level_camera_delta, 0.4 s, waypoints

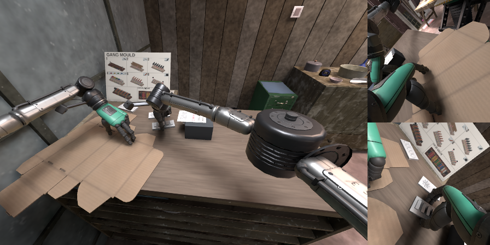R -107 395 487, 5 100 3, -19 -2 98, 45, tips 15 12 125, 24 72 125, 6 72 126, -10 43 56, -22 42 51. L -267 394 398, 1 100 0, -91 1 41, 96, tips 15 12 123, 24 -106 124, 7 -106 125, -10 -40 66, -22 -39 59. Base. Head 6 32. Camera 422, -1 63 78, 100 1 0

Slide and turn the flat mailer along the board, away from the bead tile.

R500489501499500500520t500493499i500511500m500513499r500498504l500499503 L500505500500500501500t500500501i500500500m500499501r500500499l500500500 B500501500 E500500
